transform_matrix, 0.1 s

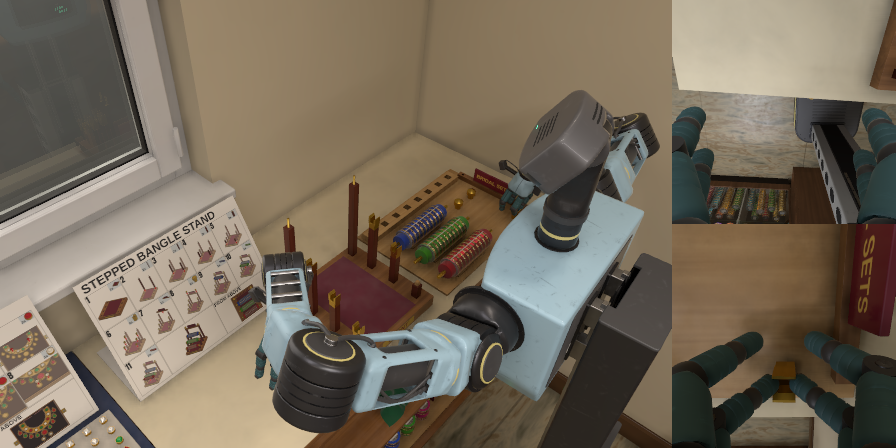R 347 -614 43, 17 -1 -98, -6 -100 0, 30, tips 19 -23 131, 19 23 131, -19 12 128, -19 -12 128. L 368 299 256, 0 0 -100, 0 -100 0, 112, tips 19 66 131, 19 -66 131, -19 -66 131, -19 66 131. Base. Camera -126 751 1174, 48 -57 -66, -76 -65 0
right matrix: 0.983 -0.057 0.175 0.347 -0.056 -0.998 -0.009 -0.614 0.175 -0.001 -0.985 0.043; gripper: 0.030; thumb: 0.019 -0.023 0.131; index: 0.019 0.023 0.131; middle: -0.019 0.012 0.128; ring: -0.019 -0.012 0.128
left matrix: 1.000 0.000 -0.002 0.368 0.000 -1.000 0.000 0.299 -0.002 0.000 -1.000 0.256; gripper: 0.112; thumb: 0.019 0.066 0.131; index: 0.019 -0.066 0.131; middle: -0.019 -0.066 0.131; ring: -0.019 0.066 0.131
base: 0.000 0.000 0.000

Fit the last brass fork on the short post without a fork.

right matrix: 0.983 -0.057 0.175 0.347 -0.056 -0.998 -0.009 -0.614 0.175 -0.001 -0.985 0.050; middle: -0.019 0.002 0.124; ring: -0.019 -0.002 0.124
left matrix: 1.000 0.000 -0.001 0.368 0.000 -1.000 -0.001 0.299 -0.001 0.001 -1.000 0.256
